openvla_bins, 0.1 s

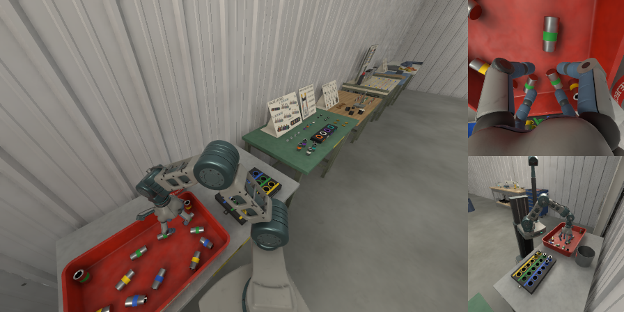R -255 290 703, 9 74 67, 23 -67 71, 62, tips 0 -41 157, 41 0 158, 0 40 158, -41 0 157. Base. Camera 1561, 0 -78 -63

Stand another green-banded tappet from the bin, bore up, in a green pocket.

123 131 128 128 131 130 99 128 128 128 128 128 128 128 128 128 128 128 128 128 128 128
